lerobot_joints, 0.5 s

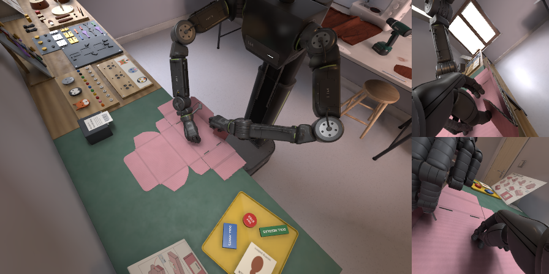R joints 83 9 -141 70 46 17 61, 508 37 792, -12 26 -96, 45 87 18, 0, tips 14 52 99, 21 38 104, 4 31 98, -8 36 49, -18 34 45. L joints 42 49 -76 104 100 -31 -57, 408 52 844, 5 -33 -94, -12 93 -34, 34, tips 12 -16 104, 20 -63 106, 5 -63 105, -8 -34 56, -18 -33 50. Torso joints 767. Base. Camera 846 465 1629, -38 -42 -83, -77 63 4
{"right_j1.pos": 82.7, "right_j2.pos": 9.1, "right_j3.pos": -141.4, "right_j4.pos": 70.0, "right_j5.pos": 46.0, "right_j6.pos": 16.6, "right_j7.pos": 61.5, "right_grip.pos": 0, "right_thumb_x.pos": 13.6, "right_thumb_y.pos": 51.6, "right_thumb_z.pos": 98.7, "right_index_x.pos": 21.0, "right_index_y.pos": 38.5, "right_index_z.pos": 103.8, "right_middle_x.pos": 4.2, "right_middle_y.pos": 31.3, "right_middle_z.pos": 98.0, "right_ring_x.pos": -8.1, "right_ring_y.pos": 35.6, "right_ring_z.pos": 48.6, "right_little_x.pos": -18.3, "right_little_y.pos": 34.2, "right_little_z.pos": 44.5, "left_j1.pos": 42.3, "left_j2.pos": 48.5, "left_j3.pos": -76.2, "left_j4.pos": 104.5, "left_j5.pos": 100.3, "left_j6.pos": -30.5, "left_j7.pos": -57.4, "left_grip.pos": 42, "left_thumb_x.pos": 12.1, "left_thumb_y.pos": -16.4, "left_thumb_z.pos": 103.9, "left_index_x.pos": 19.6, "left_index_y.pos": -63.2, "left_index_z.pos": 105.6, "left_middle_x.pos": 5.4, "left_middle_y.pos": -63.0, "left_middle_z.pos": 105.3, "left_ring_x.pos": -8.3, "left_ring_y.pos": -33.7, "left_ring_z.pos": 56.0, "left_little_x.pos": -17.8, "left_little_y.pos": -32.9, "left_little_z.pos": 50.1, "t1.pos": 766.6, "forward.pos": 0.0, "left.pos": 0.0, "turn_left.pos": 0.0}

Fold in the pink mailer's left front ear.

{"right_j1.pos": 82.0, "right_j2.pos": 8.9, "right_j3.pos": -141.5, "right_j4.pos": 69.3, "right_j5.pos": 45.9, "right_j6.pos": 16.7, "right_j7.pos": 61.3, "right_grip.pos": 0, "right_thumb_x.pos": 11.4, "right_thumb_y.pos": 40.3, "right_thumb_z.pos": 104.4, "right_index_x.pos": 20.6, "right_index_y.pos": 39.9, "right_index_z.pos": 103.3, "right_middle_x.pos": 4.1, "right_middle_y.pos": 40.0, "right_middle_z.pos": 103.1, "right_ring_x.pos": -9.1, "right_ring_y.pos": 36.6, "right_ring_z.pos": 47.0, "right_little_x.pos": -18.3, "right_little_y.pos": 35.2, "right_little_z.pos": 42.6, "left_j1.pos": 44.5, "left_j2.pos": 46.7, "left_j3.pos": -79.8, "left_j4.pos": 105.9, "left_j5.pos": 93.2, "left_j6.pos": -33.0, "left_j7.pos": -51.0, "left_grip.pos": 42, "left_thumb_x.pos": 12.8, "left_thumb_y.pos": -17.4, "left_thumb_z.pos": 104.7, "left_index_x.pos": 19.6, "left_index_y.pos": -63.8, "left_index_z.pos": 105.3, "left_middle_x.pos": 5.4, "left_middle_y.pos": -62.4, "left_middle_z.pos": 105.1, "left_ring_x.pos": -8.4, "left_ring_y.pos": -34.4, "left_ring_z.pos": 55.8, "left_little_x.pos": -17.2, "left_little_y.pos": -32.4, "left_little_z.pos": 49.7, "t1.pos": 766.1, "forward.pos": 0.2, "left.pos": -0.1, "turn_left.pos": 0.0}
